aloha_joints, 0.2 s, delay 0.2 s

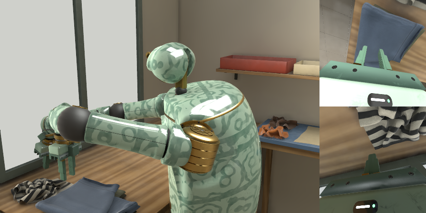R joints 86 38 -74 64 88 -93 -87, 689 -354 62, 25 -16 -95, 63 78 4, 0. L joints 119 3 -106 82 134 -92 74, 515 -37 168, 0 0 -100, -48 -88 0, 33. Torso joints 204. Base. Camera 233 1058 685, -3 -97 -25, -100 4 -1
[2.080, 0.050, -1.853, 1.431, 2.347, -1.610, 1.290, 0.30, 1.494, 0.661, -1.285, 1.109, 1.533, -1.622, -1.522, 0.00, 0.204, 0.000, 0.000, 0.000]

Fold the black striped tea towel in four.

[2.080, 0.050, -1.853, 1.431, 2.347, -1.610, 1.290, 0.30, 1.514, 0.463, -1.242, 0.687, 1.623, -1.616, -1.896, 0.22, 0.204, 0.000, 0.000, 0.000]
